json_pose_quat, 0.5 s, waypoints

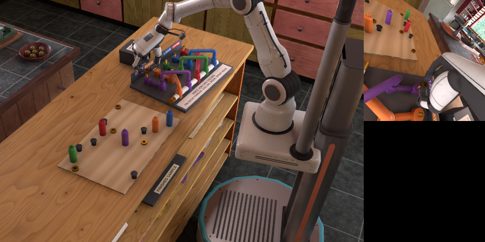R 649 -162 75, 2 1 -100, 71 70 2, 7, tips 24 46 155, 25 84 156, 9 64 89, -15 61 80, -31 59 72. Base. Camera 160 1437 1234, 15 -74 -65, -97 -23 5
{"arm": {"position": [0.649, -0.162, 0.075], "rotation": [0.007, 0.386, 0.922, 0.010], "gripper": 0.007, "thumb": [0.024, 0.046, 0.155], "index": [0.025, 0.084, 0.156], "middle": [0.009, 0.064, 0.089], "ring": [-0.015, 0.061, 0.080], "little": [-0.031, 0.059, 0.072]}, "base": [0.000, 0.000, 0.000]}

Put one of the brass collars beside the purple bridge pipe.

{"arm": {"position": [0.648, -0.161, 0.060], "rotation": [-0.006, 0.384, 0.923, 0.016], "gripper": 0.000, "thumb": [0.026, 0.060, 0.148], "index": [0.028, 0.071, 0.150], "middle": [0.009, 0.063, 0.089], "ring": [-0.015, 0.060, 0.080]}}
